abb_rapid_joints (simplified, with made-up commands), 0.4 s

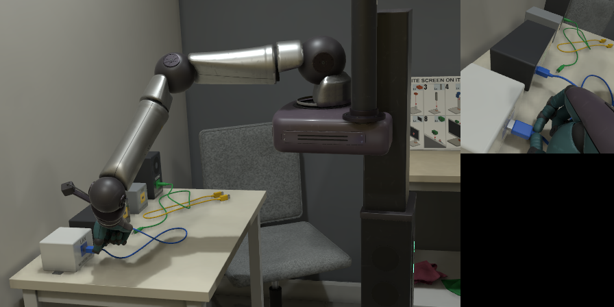R joints -17 92 47 67 79 -83 1, 559 261 33, 37 4 -93, 11 -99 0, 0, tips 17 37 107, 19 52 109, 6 45 63, -10 41 57, -22 42 51. Torso joints 843. Base. Camera -227 1430 615, 34 -91 -25, -94 -33 -5
MoveAbsJ [-16.5,92.1,46.9,66.7,79.1,-83.4,0.7], v10, fine, tool0;
g_MoveTo 0.0;
Set_thumb [17.4,36.6,107.2];
Set_index [19.0,52.4,108.8];
Set_middle [6.4,44.5,63.0];
Set_ring [-9.8,41.1,57.0];
Set_little [-21.8,41.6,51.3];
Set_torso [843.0];
Set_base [0.0,0.0,0.0];

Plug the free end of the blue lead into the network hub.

MoveAbsJ [-16.9,92.3,47.0,65.3,79.5,-83.6,-0.2], v20, fine, tool0;
Set_thumb [22.5,65.0,84.8];
Set_index [26.1,26.2,84.4];
Set_middle [6.4,44.6,62.8];
Set_ring [-10.8,42.7,55.5];
Set_little [-21.5,41.6,50.9];
